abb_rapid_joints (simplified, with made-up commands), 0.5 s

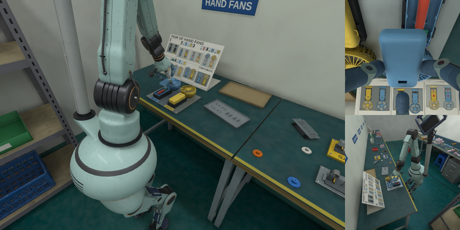R joints -30 5 135 -59 19 20, 371 161 116, 42 0 -91, 41 89 19, 47, tips 0 -32 146, 28 16 146, -25 15 145. Torso joints 258. Base. Camera -263 -483 572, 56 54 -63, 70 -72 0
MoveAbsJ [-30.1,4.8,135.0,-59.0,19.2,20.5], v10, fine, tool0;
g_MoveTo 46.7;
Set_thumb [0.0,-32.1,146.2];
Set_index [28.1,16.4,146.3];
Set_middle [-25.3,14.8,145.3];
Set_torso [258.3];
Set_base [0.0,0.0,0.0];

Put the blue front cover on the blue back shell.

MoveAbsJ [-35.1,9.8,136.7,-74.9,19.4,42.8], v150, fine, tool0;
g_MoveTo 31.8;
Set_thumb [0.0,-29.9,145.6];
Set_index [25.8,12.9,145.3];
Set_middle [-25.0,14.7,145.2];
Set_base [0.0,0.1,0.0];
